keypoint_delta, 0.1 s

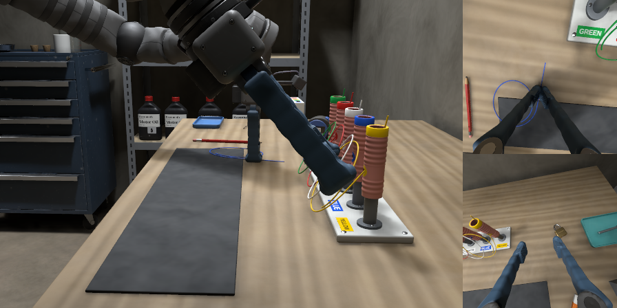R 90 120 415, 64 76 -3, -4 0 -100, 60. L 48 258 935, 0 100 0, -11 0 -99, 0. Camera 270, 0 26 97, 100 0 0

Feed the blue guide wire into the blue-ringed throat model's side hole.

R500500500501500505500500496 L500492498501501500501501500
